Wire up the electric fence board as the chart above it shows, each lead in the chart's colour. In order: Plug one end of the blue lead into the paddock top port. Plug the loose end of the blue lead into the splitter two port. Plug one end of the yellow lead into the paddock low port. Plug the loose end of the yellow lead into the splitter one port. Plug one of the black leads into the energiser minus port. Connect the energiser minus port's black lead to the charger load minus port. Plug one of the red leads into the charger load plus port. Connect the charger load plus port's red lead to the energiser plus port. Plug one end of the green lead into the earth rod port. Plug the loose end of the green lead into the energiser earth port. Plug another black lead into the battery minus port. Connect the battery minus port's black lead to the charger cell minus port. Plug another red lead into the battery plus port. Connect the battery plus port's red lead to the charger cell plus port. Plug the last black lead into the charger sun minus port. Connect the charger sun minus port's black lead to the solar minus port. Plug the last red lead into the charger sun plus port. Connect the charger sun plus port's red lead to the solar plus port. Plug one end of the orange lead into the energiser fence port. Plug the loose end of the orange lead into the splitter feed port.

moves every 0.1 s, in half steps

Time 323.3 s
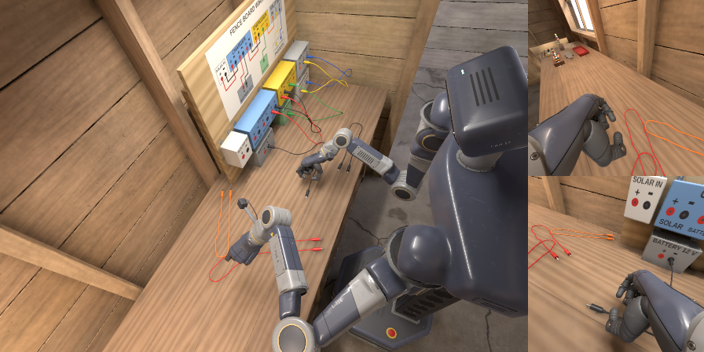C554 R512745416485590459406500534010t517529606i517565608m507544575r490540566l479540559e603732391 L445714332468590530568500573010t517471607i517435608m506457574r490459566l478461559e494667260

R504522501
R503508499
hold
hold
hold
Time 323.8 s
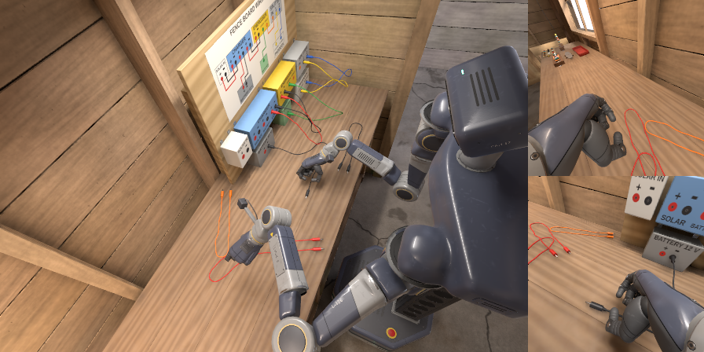C554 R512747416485590459406500534010t517529606i517565608m507544575r490540566l479540559e604732390 L445714332468590530568500573010t517471607i517435608m506457574r490459566l478461559e494667260

R496516483
R489530468
R489532463
R490526470
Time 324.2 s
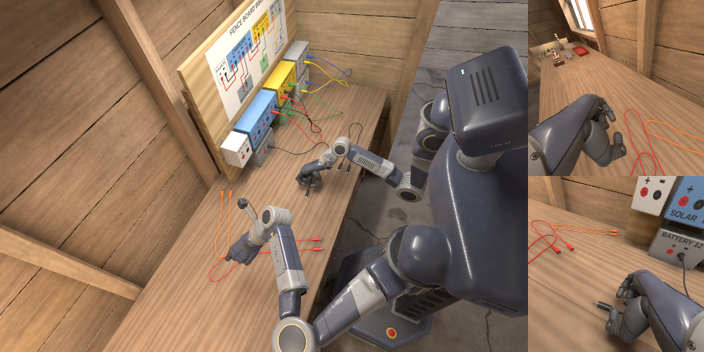C554 R510752411485590459406500534010t517529606i517565608m507544575r490540566l479540559e607732389 L445714332468590530568500573010t517471607i517435608m506457574r490459566l478461559e494667260

R496522483
R501520496
R502520501
R502518501
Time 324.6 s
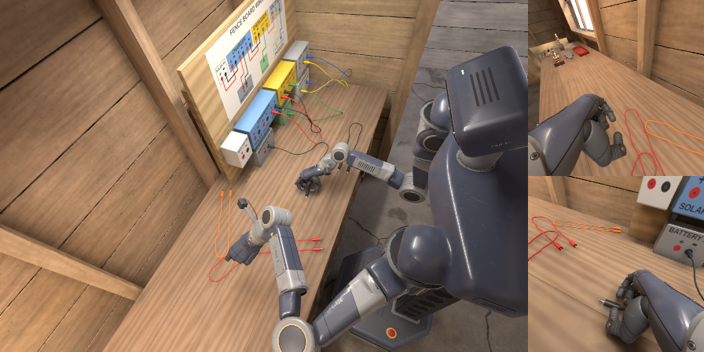C554 R509757408485590459406500534010t517529606i517565608m507544575r490540566l479540559e609732388 L445714332468590530568500573010t517471607i517435608m506457574r490459566l478461559e494667260

R502514501
R502508501
R502504501
hold
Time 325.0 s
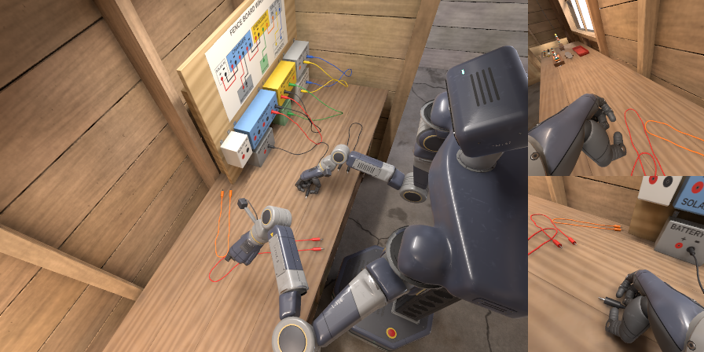C554 R509759408485590459406500534010t518529606i518565608m507544575r490540566l479540559e609732388 L445714332468590530568500573010t517471607i517435608m506457574r490459566l478461559e494667260

hold
Rt500505500i501495500
R503500499
hold
Ri500495500
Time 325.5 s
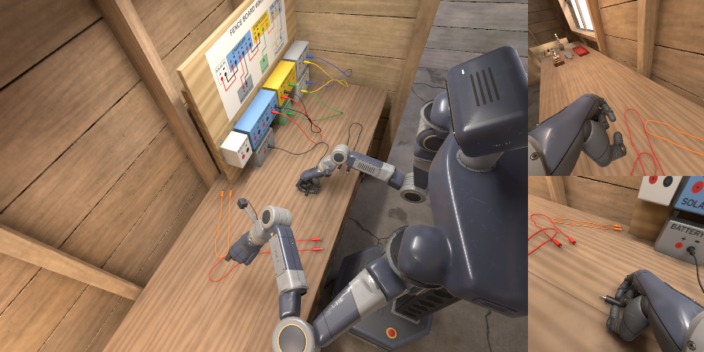C554 R509759408485590459406500534004t518533606i518561608m507544575r490540566l479540559e609732388 L445714332468590530568500573010t517471607i517435608m506457574r490459566l478461559e494667261

Ri500495500
Rt500499500i500498500
R502500501t500503498i501496498m500500499r500500499
Rt501508496i502492495m500500497r500500497l500500498
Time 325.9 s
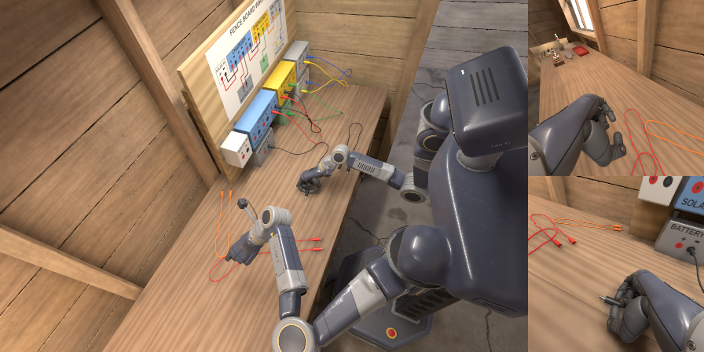C554 R509759408485590459406500534003t518533606i518558608m507544574r490540566l479540559e609732388 L445714332468590530568500573010t517471607i517435608m506457574r490459566l478461559e494667260

Rt501510496i502490495
Rt501506498i501494497m500500497r500500497l501500497
Rt500504498i500495498m500500497r500500497
Rm500500497l501500498
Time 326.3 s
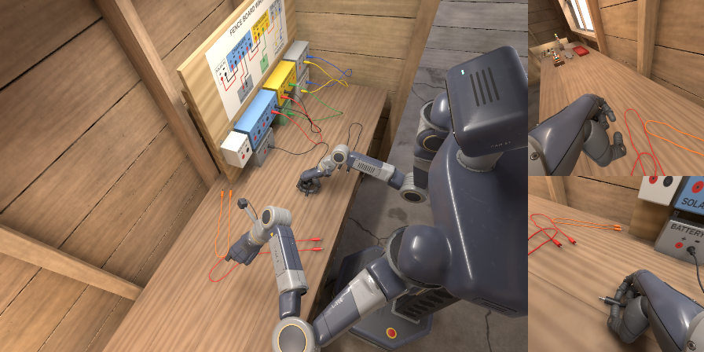C554 R509759408485590459406500534001t518534606i519557607m507544571r491540562l479540556e609732388 L445714332468590530568500573010t517471607i517435608m506457574r490459566l478461559e494667260

Rm500500497r500500497l500500498
Rm500500497l500500498
Rm500500497r500500497l500500498
R502498501
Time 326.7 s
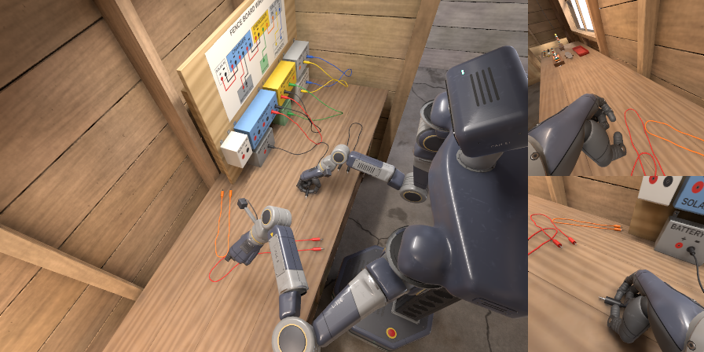C554 R509759408485590459406500534001t517534606i518557608m507544567r491540560l479540554e609732388 L445714332468590530568500573010t517471607i517435608m506457574r490459566l478461559e494667260

R502494501499504502500m500500497r499501498l500501498
R502484501501508503500
R503474499501512503500
R504460500501518503500m500501498r500501499l500501499
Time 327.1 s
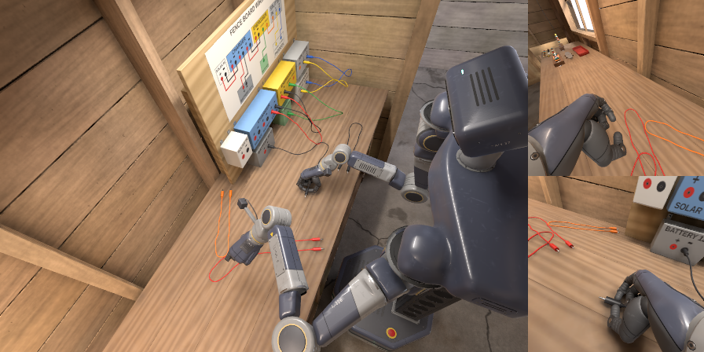C554 R509756409482590460408499539001t517534606i518557608m507544564r490540558l479541552e611732388 L445714332468590530568500573010t517471607i517435608m506457574r490459566l478461559e494667260

R504442501501522503500
R504422512503530503500
R503406529504544506500t501505498r500501499
R501402539506552507500t501506497i501493496
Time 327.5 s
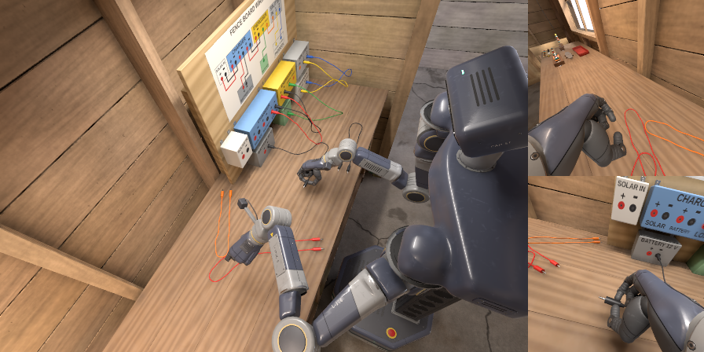C554 R509740412470590468420495560002t517534606i518557608m507545562r490541557l478541551e611732388 L445714332468590530568500573010t517471607i517435608m506457574r490459566l478461559e494667260

R502406542506552507500t501508497i502492496r500502499
R502408544506554507500t501509496i502491495
R502410544507554505500t501510495i502490494
R499410545507554503500t502511494i502489494
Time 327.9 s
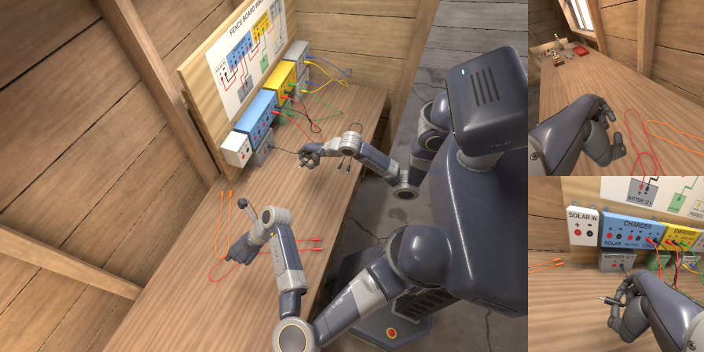C554 R508720422457589487451488586001t517535606i519556607m507545562r490543556l478542551e600732392 L445714332468590530568500573010t517471607i517435608m506457574r490459566l478461559e494667261

R499410545507554503500
R499412545507554503500
R498418549508554501500
R495434561509554499500
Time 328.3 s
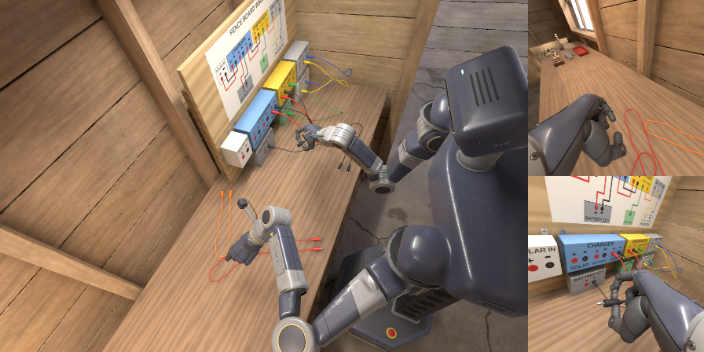C554 R507701433454588511489483598000t516535606i527554607m507545562r490543556l478542551e578726397 L445714332468590530568500573010t517471607i517435608m506457574r490459566l478461559e494667261

R493456577509552499500t504510495i494493495
R490488595507550499500t504509496i494493496
R484520610507546499500t504505498i495496498
R472540612507538499500t503505497
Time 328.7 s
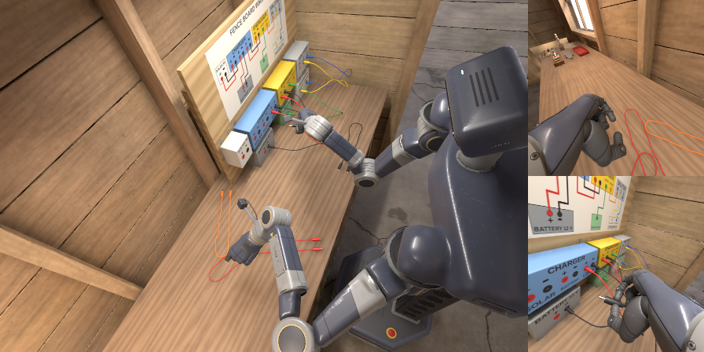C554 R504698453463588531526477594001t518534606i520556608m507545562r490543556l478542551e566719402 L445714332468590530568500573010t517471607i517435608m506457574r490459566l478461559e494667260

R459550606505532498500t502507496
R447552589504524500500t501508496i500493496
R437546561502512501500t501509495i501492495
R437534539502504501500t501510495i502491494
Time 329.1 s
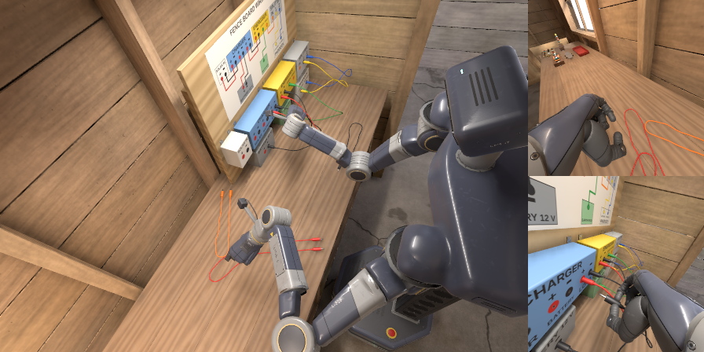C554 R493708473471587540542474587001t519534606i518556608m507545562r490543556l478542551e559714406 L445714332468590530568500573010t517471607i517435608m506457574r490459566l478461559e494667260

R446524526t501511494i502490494
R464514515
R479508509t501512495i501489494
R491504507499500502500t501510496i502491495
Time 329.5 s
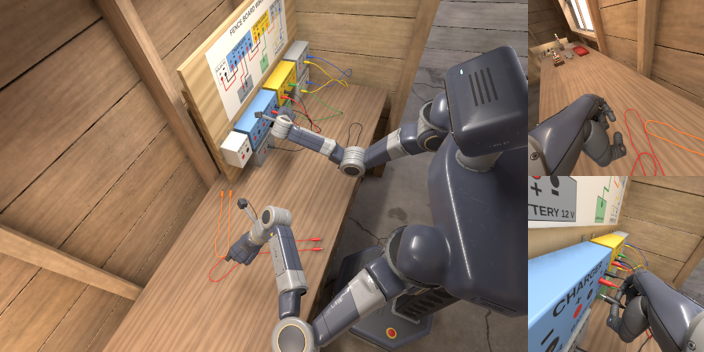C554 R484712477471587541543474587001t519535605i519556608m507545562r490543556l478542551e555709408 L445714332468590530568500573010t517471607i517435608m506457574r490459566l478461559e494667260

R497500503t500506498i501494498
R500500500t500505498i501495498
hold
hold
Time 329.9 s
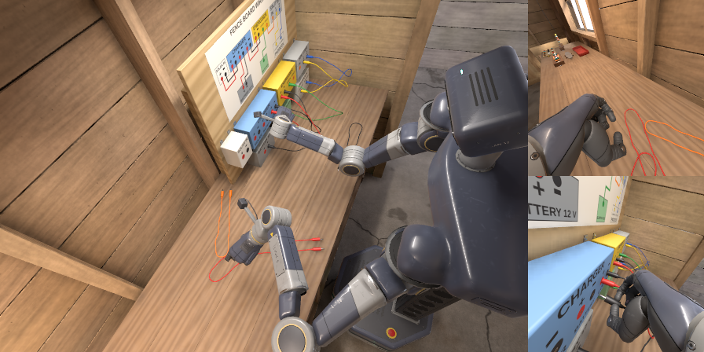C554 R483712477471587540543474587001t519535606i518557609m507545562r490543556l478542551e554708409 L445714332468590530568500573010t517471607i517435608m506457574r490459566l478461559e494667260

hold
R500498500497502492500
R497496501492504484500
R494496500490506481500
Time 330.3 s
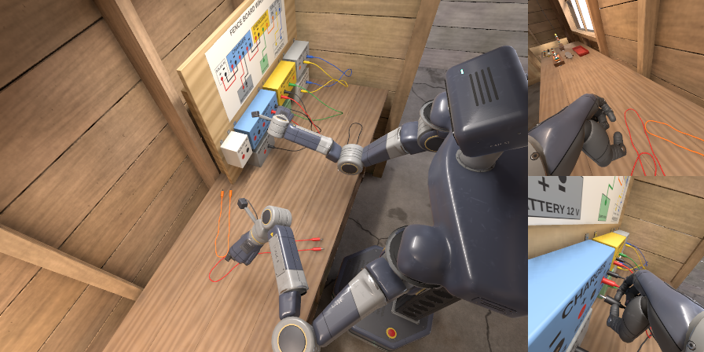C554 R483712477477589538543474587001t519535606i519557609m507545562r490543556l478542551e552705409 L445714332468590530568500573010t517471607i517435608m506457574r490459566l478461559e494667260

R494496500490504483500
R495496502494502489500
R494498504
R494498504
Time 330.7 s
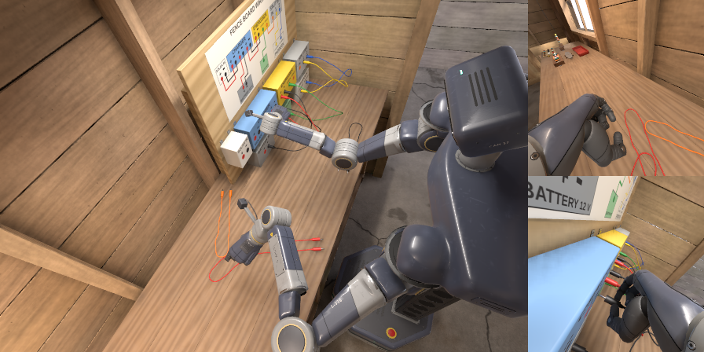C554 R481712477486593535542474587001t519535606i519557609m507545562r490543556l478542551e547699410 L445714332468590530568500573010t517471607i517435608m506457574r490459566l478461559e494667260

R494498504
R496498505
R496498505
R499498504
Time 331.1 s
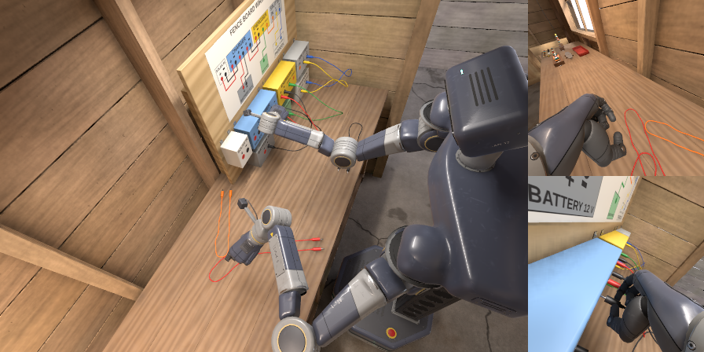C554 R480712478486593535542474587001t518535606i518557609m507545562r490543556l478542551e546697411 L445714332468590530568500573010t517471607i517435608m506457574r490459566l478461559e494667260

Ri501494496
Rt501506497i501492495
Rt501508497i502491495
R500500500t501511495i502489493m500500501
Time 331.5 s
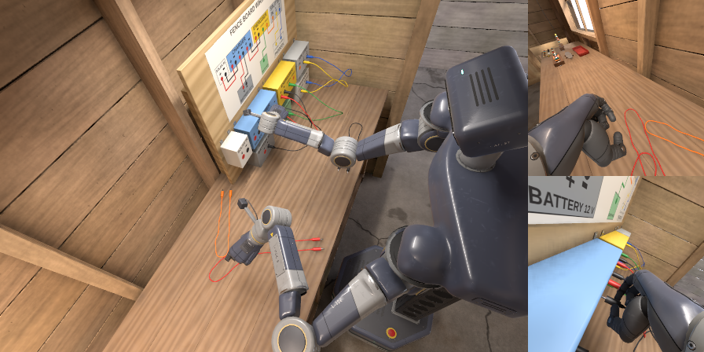C554 R479712479485593535542474587001t518535606i518557608m507545562r490543556l478542551e546697411 L445714332468590530568500573010t517471607i517435608m506457574r490459566l478461559e494667260

R495500502t502519489i504482487m500500502r499500501l500500501
R488500502t505528480i507475478
R487498501t505529479i507474477
R483498500i507473477m500500499r500500499l500500499
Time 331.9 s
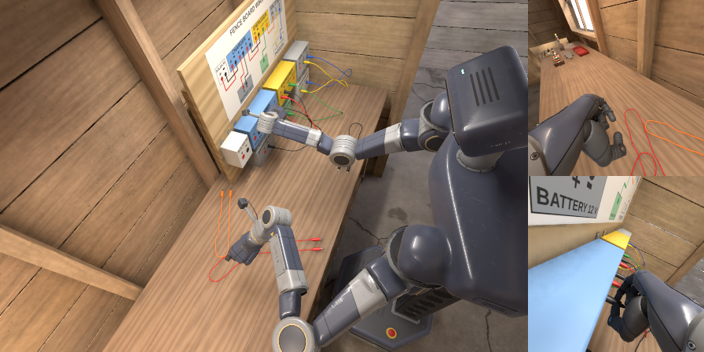C554 R478712479486593535543474587000t518536606i518557608m507545564r490543557l478542552e545695411 L446714332468590530568500573010t517471607i517435608m506457574r490459566l478461559e494667260

R480498501
R478496500i507472476
R481496499t505526480
hold
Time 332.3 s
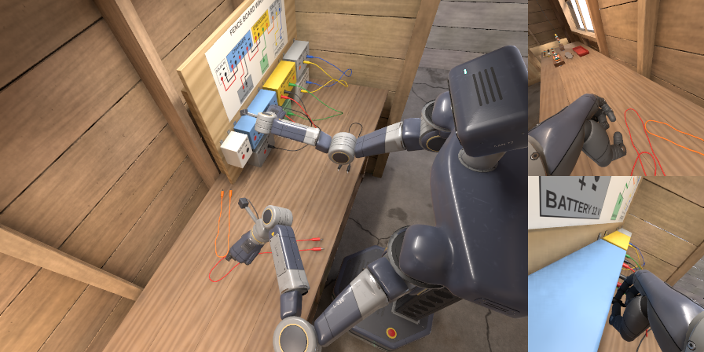C554 R477712479486593535543474586000t516538605i518559608m507545563r490543556l478542551e543692412 L446713332468590530568500573010t517471607i517435608m506457574r490459566l478461559e494667261

R483496500
R485496500
R494496500
R504498500
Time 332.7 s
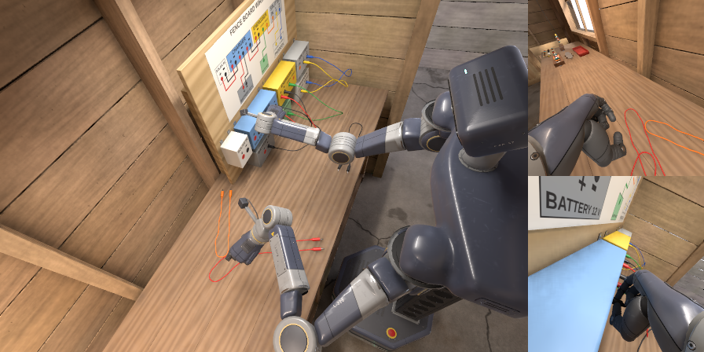C554 R477712479485593535543474586000t516538605i518559608m507545563r490543556l478542551e544693412 L446713332468590530568500573010t517471607i517435608m506457574r490459566l478461559e494667261

R509496499
R512496498
Rt505526479i507471477
Rt505525480i507472478
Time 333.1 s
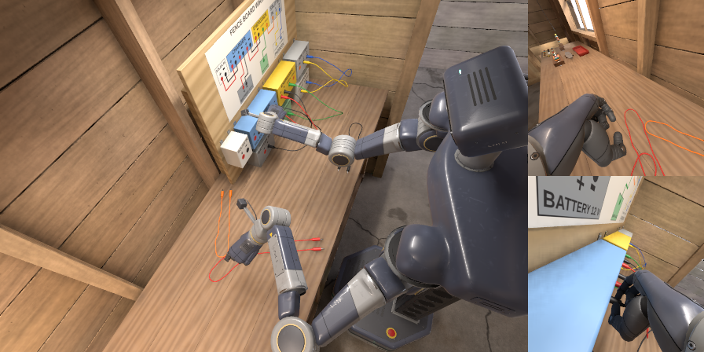C554 R477712479485593535542474587000t517538606i518558608m507545563r490543556l478542551e545696411 L445714332468590530568500573010t517471607i517435608m506457574r490459566l478461559e494667260

Rt504525480
Rt504526478i507471476
R504498500
hold
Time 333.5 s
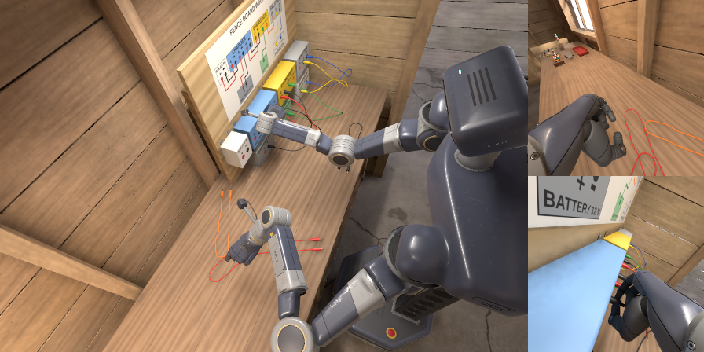C554 R477712479485593535542474587000t517538606i518558608m507545563r490543556l478542551e545695412 L445714332468590530568500573010t517471607i517435608m506457574r490459566l478461559e494667260

hold
hold
Rt504523483i506474481 L505492509500510500500
R507496499t501511494i502488494 L508484516502522501500
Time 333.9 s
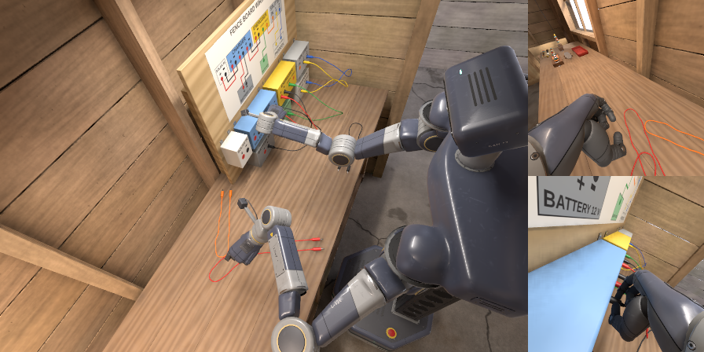C554 R477712479485593535542474587000t517538606i518558608m507545563r490543556l478542551e545695412 L445713333469590531570500571010t517471607i517435608m506457574r490459566l478461559e494667260

R509490499t500499500i500500501 L511478520501534503500
R512482496t500498500i500502500 L510474523501542503500e515482469
R516474492t500498499i500503499 L512470529502548501500e516482470
R520468487499498502500t500497499i500505499 L513466531504552501500e520482467
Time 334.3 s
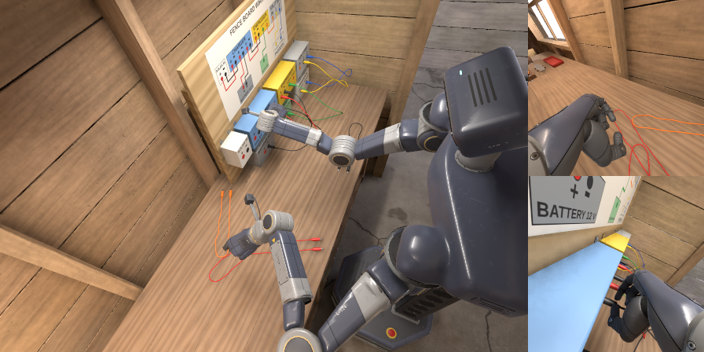C554 R479709478485593535542474587002t517535606i518560608m507545563r490543556l478542551e545696411 L448708339479589540588500547010t517471607i517435608m506457574r490459566l478461559e497663254

R534466479496494505500t500493501i499506500m500499504r500500503l501499503 L512468535504554501500
R552468472493490508500t500494501i499504500m500500506r500499504l500499503 L510472534502554501500
R569476463490482513500m500500506r500498507l501498506 L509482532503550499500
R583486456487476516500m499500506 L508496529504544500500e508500490
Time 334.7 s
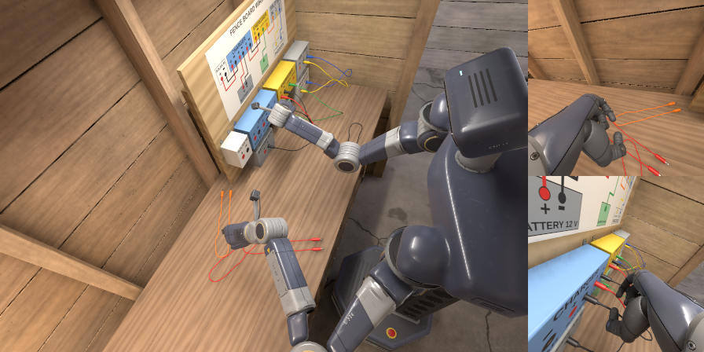C554 R488702472477593529536481591011t517529607i517565608m507545568r490541560l478540554e551705409 L450703346496588547600499510010t517471607i517435608m506457574r490459566l478461559e501661249

R585490455485476520500m499499505r500500504l500500503 L507514531504544501500e503506497
R581490453484476519500m500499504r500500502l500500502 L505538536502548501500
R569490457485478516500m500500502r500500502 L502564544503554499500
R546488467487484510500 L500586548504556500500
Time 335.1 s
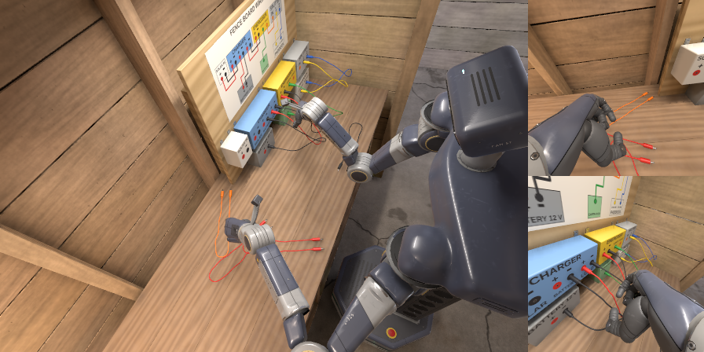C554 R505700461460591513521495598011t517529607i517565608m506543573r490541564l478539558e563716405 L451711354514587547596499474010t517471607i517435608m506457574r490459566l478461559e501665250

R524490477491490507500m500500501r500500502l501500501 L500600548504554501500
R509494489 L499608549502554501500
R504498495497498501500 L501606546503552499500
R503498499 L504596538502544501500
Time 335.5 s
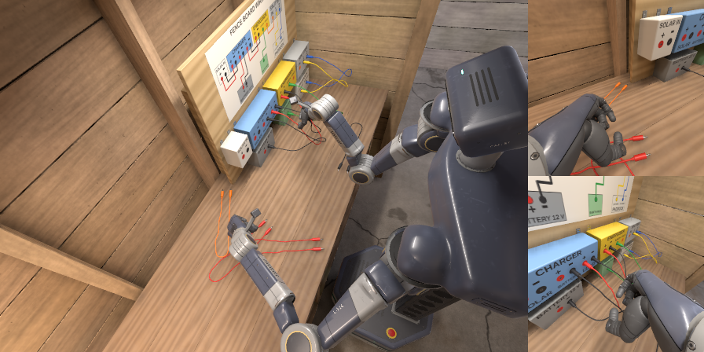C554 R507699458457590507516500599011t517529607i517565608m506543574r490541566l479539559e564717404 L451733364532586540579499438010t517471607i517435608m506457574r490459566l478461559e498683262

Rr500499500 L504580527502532501500e495554561
L504558512499518502500
L503534503499506502500
L503514499
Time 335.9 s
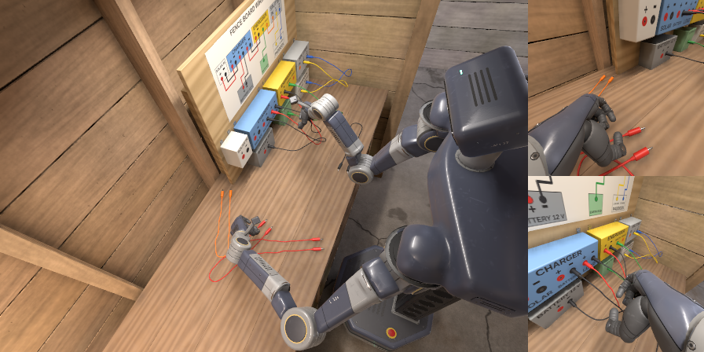C554 R507699458457590507516500599011t517529607i517565608m506543574r490540566l479539559e563717404 L451747368538586535568500427010t517471607i517435608m506457574r490459566l478461559e498691270

L503504499
hold
hold
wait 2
R500500500 L501498498
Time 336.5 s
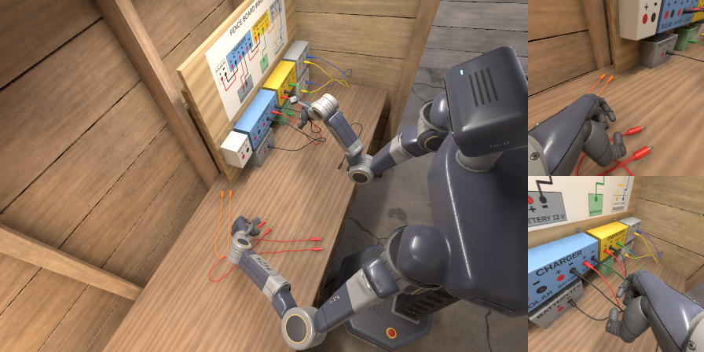C554 R507699458457590507516500599011t517529607i517565608m506543574r490540566l479539559e563717404 L451748368538586535568500427010t517471607i517435608m506457574r490459566l478461559e498692270

hold
hold
hold
L516514513
L530530527
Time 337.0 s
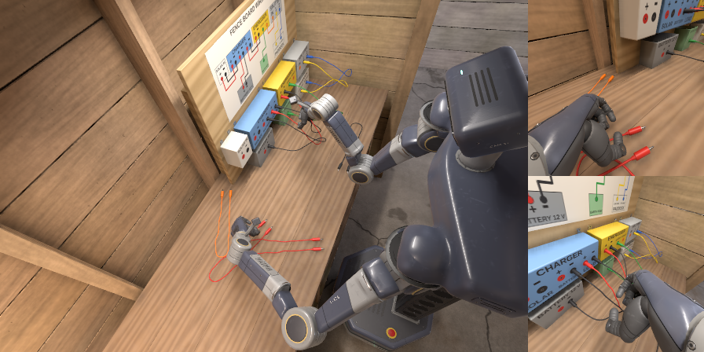C554 R507699458457590507516500599011t517529607i517565608m506543574r490540566l479539559e563717404 L452749368538586535568500427010t517471607i517435608m506457574r490459566l478461559e498692271

L533532531
L527524524
L516520513
L507520505
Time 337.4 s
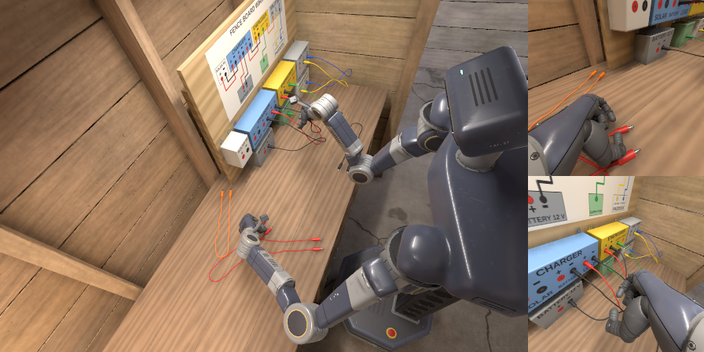C554 R507699458457590507516500599011t517529607i517565608m506543574r490540566l479539559e563717404 L457755374538586535568500427010t517471607i517435608m506457574r490459566l478461559e499696273

R503498499 L499514502
L498510506
L495510507e496500516
L496510505e496500516
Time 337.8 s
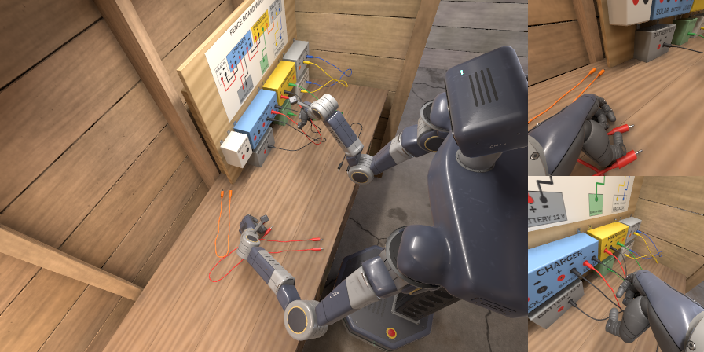C554 R507699458457590507516500599011t517529607i517565608m506543574r490540566l479539559e563717404 L456758375538586535568500427010t517471607i517435608m506457574r490459566l478461559e499697276

L499508504
L500506504
hold
hold
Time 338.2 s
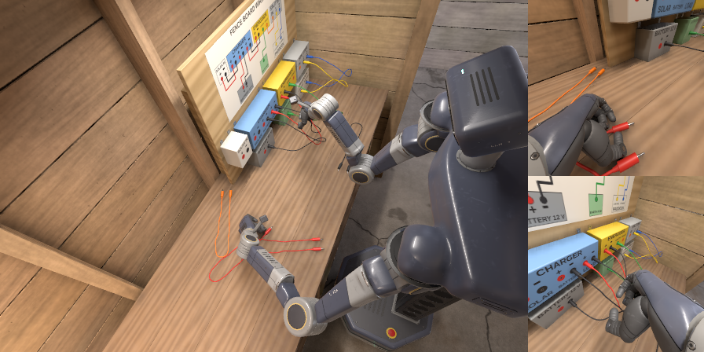C554 R507699458457590507516500599011t517529607i517565608m506543574r490540566l479539559e563717404 L456759375538586535568500427010t518471606i517435608m506457574r490459566l478461559e499697277

hold
Lt500496500i501504500
Lt500495500i501505500
hold
L503500499i500505500
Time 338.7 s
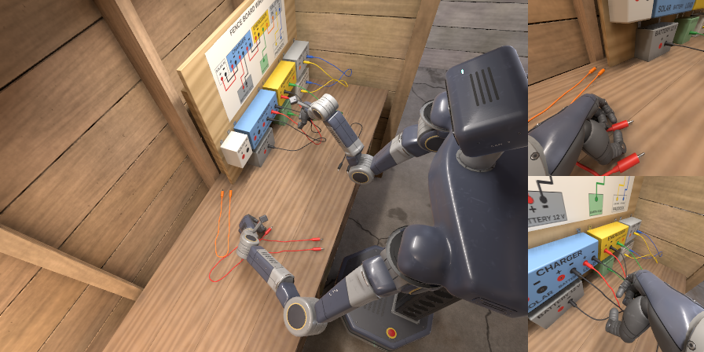C554 R507699458457590507516500599011t517529607i517565608m506543574r490540566l479539559e563717404 L456759375538586535568500427005t518468606i518439608m506456574r490459566l478461559e499697277

Lt499498500i500505500
Lt499498500
Lt499500499i500501499
Lt500495497i501505497m500500498r500500497l501500498
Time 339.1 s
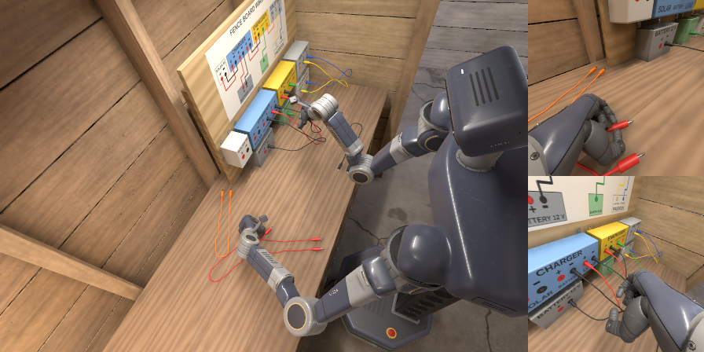C554 R507699458457590507516500599011t517529607i517565608m506543574r490540566l479539559e563717404 L456759375538586535568500427002t518467607i518442608m507456574r490459566l478461559e499697277

Lt501491494i502509494m500500497
Lt501494497i501506497m500500497r500500497l501499497
Lt501496499i501504499m500500497r500500497
Lt500496499i501505499m500500497r500500497l500500498
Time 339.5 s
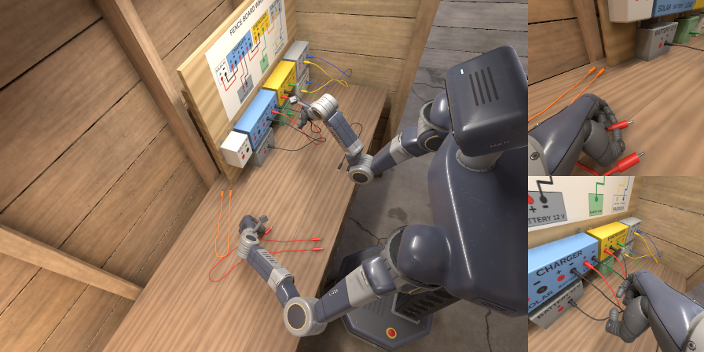C554 R507699458457590507516500599011t517529607i517565608m506543574r490540566l479539559e563717404 L456760375538586535568500427001t518466605i519443607m507456570r490459563l479460556e499697277

Li501504499m500500497r500500497l500500498
Lt500495498i501506498m500500497r500500497l500500498
Lt500496498i500505498m500500497l500499498
Lm500500497r500499497l500499498
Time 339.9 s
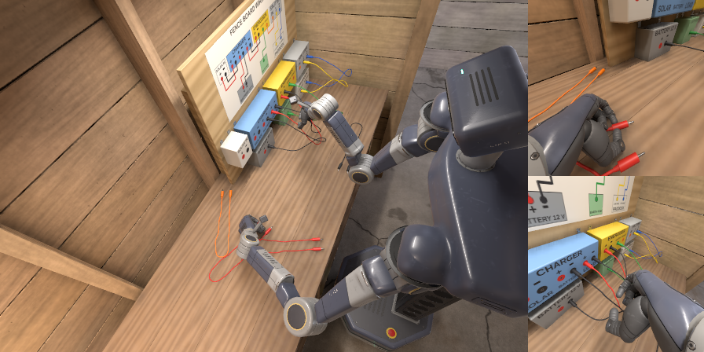C554 R507699458457590507516500599011t517529607i517565608m506543574r490540566l479539559e563717404 L456759375538586535568500427001t518466606i519443608m507456566r490459559l479460554e499697277

L502496501500498500500t501495497i501506497m500500497l500499498
L503490499500494500500t501493497m500499498l500499498
L503478499498490499500t501495498m500499498r499499498
L503466499497486497500t500496498i500504497
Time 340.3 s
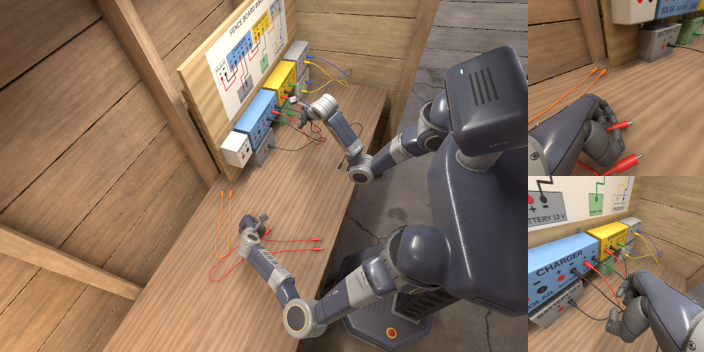C554 R507699458457590507516500599011t517529607i517565608m506543574r490540566l479539559e563717404 L456757375537586536571499430001t518466606i519443608m507456563r490458557l478458551e499696275

L504448500497480497500r500499499e480454479
L507436499495476496500
L517436494495468491500i501505498r500499500e483444474
L526444493494460489500t501494497i501506497e497472475
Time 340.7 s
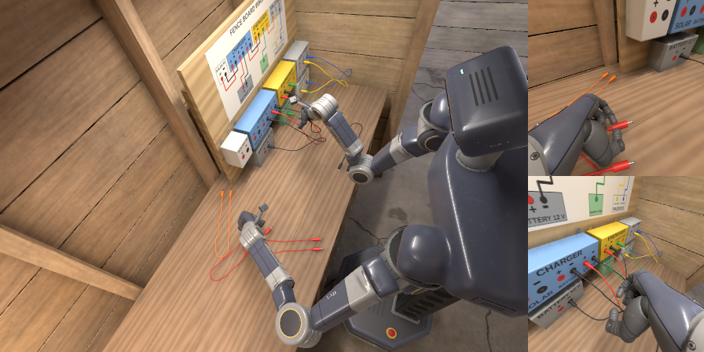C554 R507699458457590507516500599011t517529607i517565608m506543574r490540566l479539559e563717404 L457745375533586540583494444001t518466606i519443607m507455563r490457556l478458551e495684270

L528438494494454489500t501493497i501507497e507500481
L526424495496450488500t501492496i502508496
L523408496496448488500t501491496i502509495
L520394499497446486500t501490495i502510494e479462515
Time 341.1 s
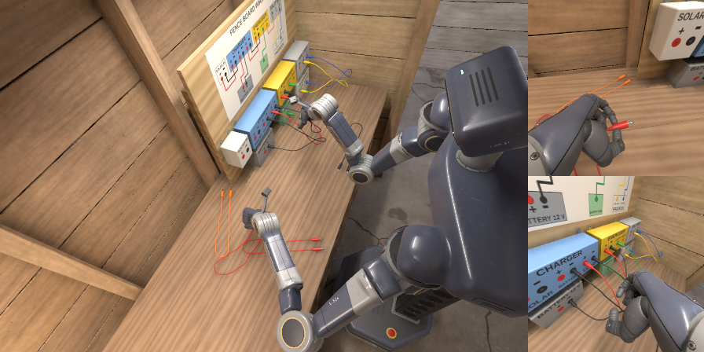C554 R507699458457590507516500599011t517529607i517565608m506543574r490540566l479539559e563717404 L462729374525585547596485477001t518466606i519443607m507455563r490457556l478458551e495683267

L519384501497446486500e471450529
L521382502500448485500t502488494i502511494e469444539
L520390504501452487500e471444544
L518404503501458487500e476446544
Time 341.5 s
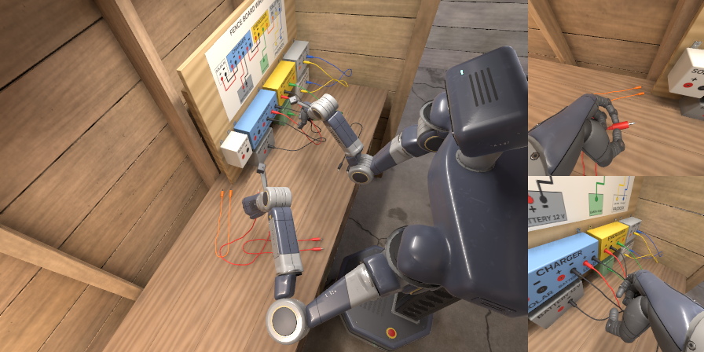C554 R507699458457590507516500599011t517529607i517565608m506543574r490540566l479539559e563717404 L465705374513583555596476515001t517466606i524444608m507455563r490457556l478458551e489671273

L516426504502468490500e482456538
L512454507501478492500
L509476506500488496500
L505490504t504492496i496508496
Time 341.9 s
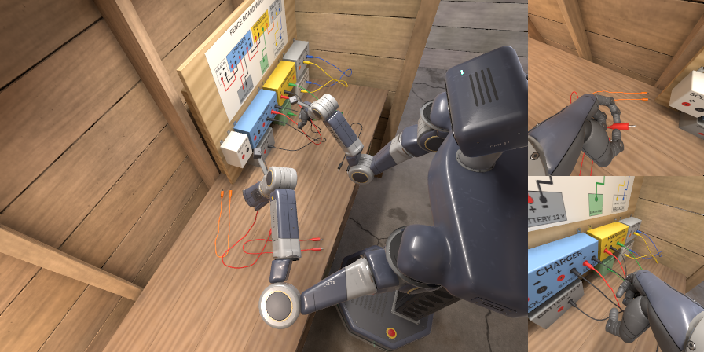C554 R507699458457590507516500599011t517529607i517565608m506543574r490540566l479539559e563717404 L467694375507582557590471531000t517465606i525445607m507455563r490457556l478458551e487664279

Lt504495497i495505497
hold
Li498505497
Lt501494498 B500499501
